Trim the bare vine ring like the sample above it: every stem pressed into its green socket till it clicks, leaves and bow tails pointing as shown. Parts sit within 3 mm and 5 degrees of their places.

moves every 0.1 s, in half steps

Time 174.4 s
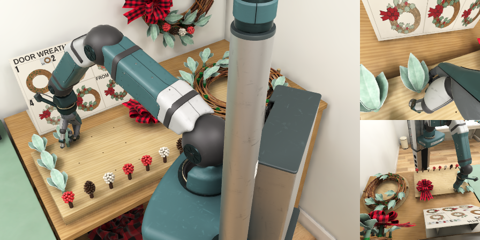C540 R395730498474580446535560572007t515534624i517567608m506543574e453614459

hold
Rt501508498
Rt502511495
Rt501511495
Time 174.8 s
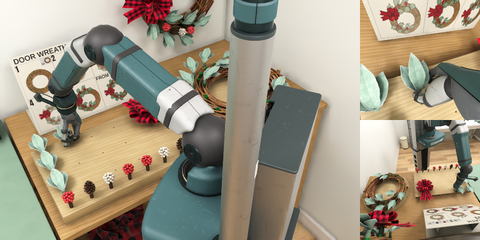C540 R395730498474580446535560572000t517547621i517568608m506543574e453614459

Rt502509496
Rt502508496
Rt502507496
Rt502506497
hold
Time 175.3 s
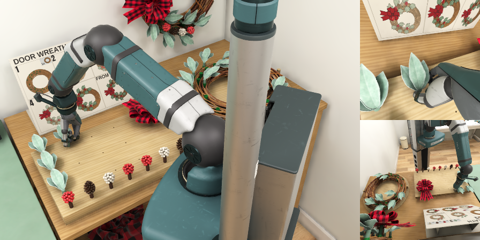C540 R395730498474580446535560572000t517547621i517569608m506543574e453614459

R500492500
R498484499
R498472499
R498462499
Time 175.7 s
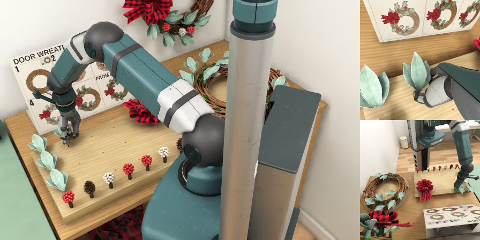C540 R395726498473580446535560572000t518548621i517570608m506543574e454611458

R498460499
R500458497
R500442500
R503424502t500507496
